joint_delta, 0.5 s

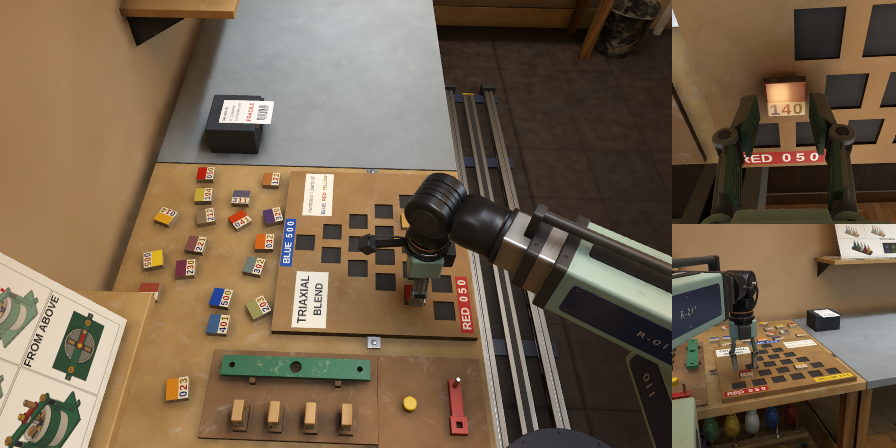R joints 32 89 15 15 0 -89 -31, 468 -257 51, 0 0 -100, -1 -100 0, 42. Torso joints 648. Base. Camera 595 210 842, 2 -60 -80, -100 -4 0

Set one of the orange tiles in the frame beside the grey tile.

R460517557557492442698504 B500500500
